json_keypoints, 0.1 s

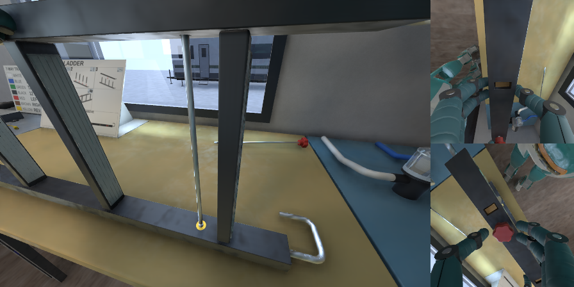R 343 -18 337, 0 1 -100, -59 81 1, 45, tips 0 -31 145, 12 31 146, -12 31 146. L 413 137 305, 0 -27 -96, 90 -41 12, 36, tips 0 26 145, 12 -27 146, -12 -27 146. Base. Head -10 30. Camera 197 -16 268, 85 -15 -50, -17 -98 0
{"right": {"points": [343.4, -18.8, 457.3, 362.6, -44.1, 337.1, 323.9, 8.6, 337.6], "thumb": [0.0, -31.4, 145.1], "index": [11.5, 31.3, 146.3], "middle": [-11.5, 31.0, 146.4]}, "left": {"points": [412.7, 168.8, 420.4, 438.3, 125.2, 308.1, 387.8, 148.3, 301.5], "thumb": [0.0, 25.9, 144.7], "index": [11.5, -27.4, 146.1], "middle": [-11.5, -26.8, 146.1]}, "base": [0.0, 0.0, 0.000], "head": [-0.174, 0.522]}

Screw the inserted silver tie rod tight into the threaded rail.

{"right": {"points": [343.8, -18.6, 457.3, 372.7, -32.3, 337.0, 313.7, -3.2, 337.6], "thumb": [0.0, -31.2, 145.1], "middle": [-11.5, 31.1, 146.4]}, "left": {"points": [412.5, 169.4, 422.0, 432.0, 128.5, 309.0, 394.5, 145.4, 303.9], "thumb": [0.0, -6.2, 129.7], "index": [11.5, 0.0, 136.3], "middle": [-11.5, 1.1, 136.1]}, "base": [0.1, 0.2, 0.000]}
